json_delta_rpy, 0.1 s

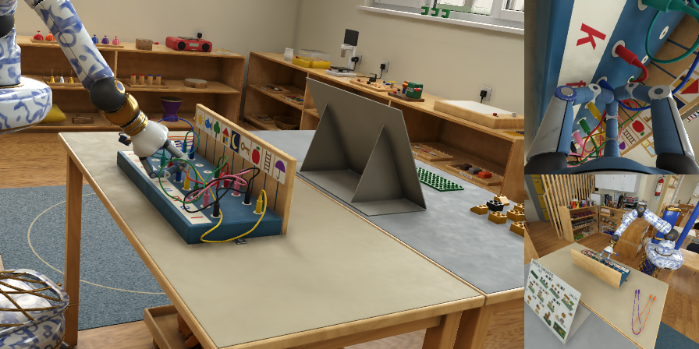R 249 -538 806, 66 -24 -71, 65 -29 70, 2, tips 0 -5 129, 9 5 133, -9 6 132. Base. Camera -654 -1544 1244, 73 61 -30, 66 -74 12

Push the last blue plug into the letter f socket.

{"arm": {"position": {"x": -0.9, "y": 0.1, "z": 4.0}, "rotation": {"roll": -0.2, "pitch": -0.3, "yaw": 0.1}, "grip": 0.00, "thumb": {"thumb_x": 0.0, "thumb_y": -7.0, "thumb_z": 2.0}, "index": {"index_x": 7.7, "index_y": 4.6, "index_z": 3.3}, "middle": {"middle_x": -7.3, "middle_y": 4.8, "middle_z": 3.0}}}
